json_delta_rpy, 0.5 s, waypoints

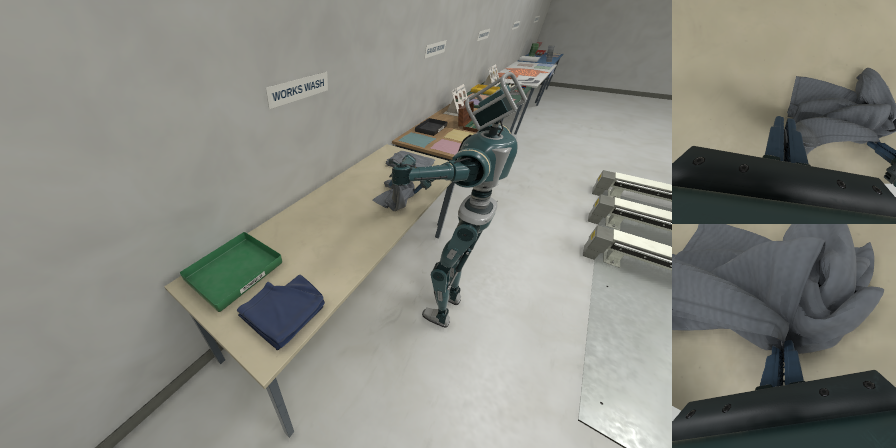R 417 -167 26, 49 28 -82, 49 -87 -1, 4. L 467 138 218, 46 -6 -89, -16 -99 -1, 4. Base. Camera -185 1534 1110, 48 -61 -62, -80 -61 -2

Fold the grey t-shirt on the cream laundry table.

{"right": {"rotation": {"roll": 0.2, "pitch": -0.5, "yaw": -0.1}, "grip": 0.24}, "left": {"grip": 0.05}, "base": {"forward": 0.0, "left": 0.1, "turn_left": 0.0}}
